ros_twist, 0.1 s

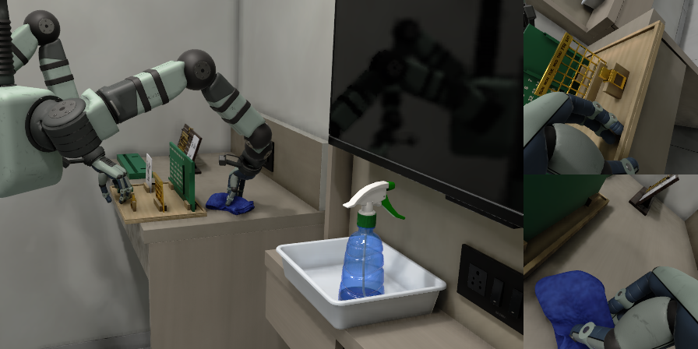R 525 -292 18, -18 14 -97, 68 73 -2, 8, tips 26 18 105, 17 41 105, 3 36 104, -10 38 102. L 348 -33 19, 7 -6 -100, -35 93 -8, 25, tips 12 -21 104, 20 -58 105, 5 -58 105, -8 -34 55. Base. Camera -758 -1220 507, 81 53 -25, 55 -84 2

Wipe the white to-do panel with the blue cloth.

right_twist: {linear: {x: 0.000, y: 0.000, z: 0.000}, angular: {x: 0.00, y: 0.00, z: 0.00}}
right_gripper: {position: 0.000}
right_thumb: {thumb_x: 0.000, thumb_y: 0.000, thumb_z: 0.000}
right_index: {index_x: 0.000, index_y: 0.000, index_z: 0.000}
right_middle: {middle_x: 0.000, middle_y: 0.000, middle_z: 0.000}
right_ring: {ring_x: 0.000, ring_y: 0.000, ring_z: 0.000}
left_twist: {linear: {x: 0.000, y: 0.000, z: 0.000}, angular: {x: 0.00, y: 0.00, z: 0.00}}
left_gripper: {position: 0.024}
left_thumb: {thumb_x: 0.000, thumb_y: 0.000, thumb_z: 0.000}
left_index: {index_x: 0.000, index_y: 0.000, index_z: 0.000}
left_middle: {middle_x: 0.000, middle_y: 0.000, middle_z: 0.000}
left_ring: {ring_x: 0.000, ring_y: 0.000, ring_z: 0.000}
cmd_vel: {linear: {x: 0.000, y: 0.000}, angular: {z: 0.00}}
